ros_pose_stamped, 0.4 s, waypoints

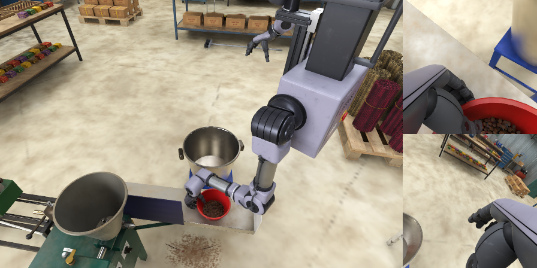R 409 -307 1154, 0 0 -100, 100 0 0, 96, tips 15 -12 123, 26 105 124, 5 106 125, -16 106 122, -40 102 103. L 309 248 562, -42 -33 -84, -84 -22 50, 21, tips 15 -29 124, 22 -64 126, 5 -66 125, -12 -64 122, -32 -65 109. Base. Camera -155 740 1698, 49 -54 -69, -74 -67 -1
right_pose: {position: {x: 0.4094, y: -0.3071, z: 1.1535}, orientation: {x: 0.707, y: 0.707, z: 0.001, w: 0.000}}
right_gripper: {position: 0.0960}
right_thumb: {thumb_x: 0.0150, thumb_y: -0.0120, thumb_z: 0.1231}
right_index: {index_x: 0.0259, index_y: 0.1054, index_z: 0.1244}
right_middle: {middle_x: 0.0050, middle_y: 0.1063, middle_z: 0.1253}
right_ring: {ring_x: -0.0161, ring_y: 0.1062, ring_z: 0.1217}
right_little: {little_x: -0.0397, little_y: 0.1020, little_z: 0.1032}
left_pose: {position: {x: 0.3087, y: 0.2485, z: 0.5623}, orientation: {x: 0.776, y: -0.567, z: -0.078, w: 0.267}}
left_gripper: {position: 0.0213}
left_thumb: {thumb_x: 0.0151, thumb_y: -0.0288, thumb_z: 0.1243}
left_index: {index_x: 0.0220, index_y: -0.0643, index_z: 0.1258}
left_middle: {middle_x: 0.0050, middle_y: -0.0660, middle_z: 0.1251}
left_ring: {ring_x: -0.0123, ring_y: -0.0644, ring_z: 0.1217}
left_little: {little_x: -0.0318, little_y: -0.0650, little_z: 0.1094}
base: {forward: 0.0000, left: 0.0000, turn_left: 0.000}

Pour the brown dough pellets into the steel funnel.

right_pose: {position: {x: 0.4093, y: -0.3072, z: 1.1539}, orientation: {x: 0.707, y: 0.708, z: 0.001, w: 0.000}}
left_pose: {position: {x: 0.3078, y: 0.2483, z: 0.5579}, orientation: {x: 0.776, y: -0.566, z: -0.077, w: 0.266}}
left_gripper: {position: 0.0103}
left_thumb: {thumb_x: 0.0161, thumb_y: -0.0382, thumb_z: 0.1218}
left_index: {index_x: 0.0218, index_y: -0.0569, index_z: 0.1240}
left_middle: {middle_x: 0.0050, middle_y: -0.0626, middle_z: 0.1242}
left_ring: {ring_x: -0.0123, ring_y: -0.0588, ring_z: 0.1217}
left_little: {little_x: -0.0308, little_y: -0.0597, little_z: 0.1094}
base: {forward: -0.0003, left: 0.0003, turn_left: 0.000}
